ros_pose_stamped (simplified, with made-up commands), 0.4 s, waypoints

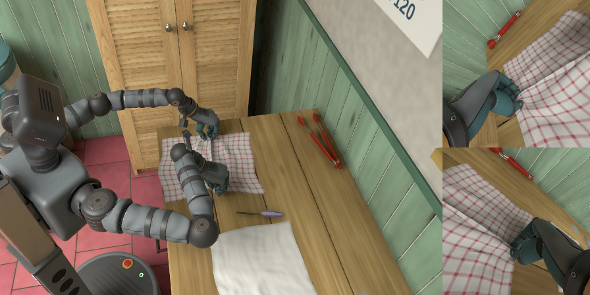R 406 -294 865, 0 0 -100, 68 -73 0, 1, tips 13 32 124, 18 47 124, 4 48 125, -13 47 122, -28 49 109. L 562 -139 865, 0 0 -100, -69 73 0, 4, tips 16 -33 124, 21 -55 125, 4 -49 124, -13 -48 122, -28 -50 109. Camera -163 -738 1879, 53 39 -75, 60 -80 0
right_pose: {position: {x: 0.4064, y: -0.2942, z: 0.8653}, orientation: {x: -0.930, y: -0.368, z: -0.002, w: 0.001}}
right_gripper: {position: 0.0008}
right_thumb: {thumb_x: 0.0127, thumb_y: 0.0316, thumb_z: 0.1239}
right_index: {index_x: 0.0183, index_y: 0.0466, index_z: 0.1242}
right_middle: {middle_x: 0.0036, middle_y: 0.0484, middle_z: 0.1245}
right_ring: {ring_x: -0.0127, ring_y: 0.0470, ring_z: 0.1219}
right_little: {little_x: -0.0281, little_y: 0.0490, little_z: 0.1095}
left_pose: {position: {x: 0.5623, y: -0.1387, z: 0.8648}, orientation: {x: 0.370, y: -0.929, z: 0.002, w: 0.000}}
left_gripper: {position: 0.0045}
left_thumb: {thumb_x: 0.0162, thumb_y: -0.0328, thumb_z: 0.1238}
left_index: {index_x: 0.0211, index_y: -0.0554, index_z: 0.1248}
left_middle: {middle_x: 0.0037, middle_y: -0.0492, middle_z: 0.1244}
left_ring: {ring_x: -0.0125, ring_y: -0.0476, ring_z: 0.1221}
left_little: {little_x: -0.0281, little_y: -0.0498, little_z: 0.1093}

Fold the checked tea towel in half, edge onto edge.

right_pose: {position: {x: 0.4048, y: -0.2955, z: 0.8675}, orientation: {x: -0.930, y: -0.368, z: 0.003, w: 0.001}}
right_gripper: {position: 0.0005}
right_thumb: {thumb_x: 0.0177, thumb_y: 0.0542, thumb_z: 0.1170}
right_index: {index_x: 0.0198, index_y: 0.0359, index_z: 0.1195}
right_middle: {middle_x: 0.0042, middle_y: 0.0436, middle_z: 0.1218}
right_ring: {ring_x: -0.0126, ring_y: 0.0476, ring_z: 0.1217}
right_little: {little_x: -0.0280, little_y: 0.0490, little_z: 0.1095}
left_pose: {position: {x: 0.5630, y: -0.1375, z: 0.8669}, orientation: {x: 0.370, y: -0.929, z: -0.001, w: 0.000}}
left_gripper: {position: 0.0000}
left_thumb: {thumb_x: 0.0168, thumb_y: -0.0527, thumb_z: 0.1166}
left_index: {index_x: 0.0200, index_y: -0.0452, index_z: 0.1206}
left_middle: {middle_x: 0.0048, middle_y: -0.0434, middle_z: 0.1222}
left_ring: {ring_x: -0.0125, ring_y: -0.0474, ring_z: 0.1220}
left_little: {little_x: -0.0280, little_y: -0.0497, little_z: 0.1093}
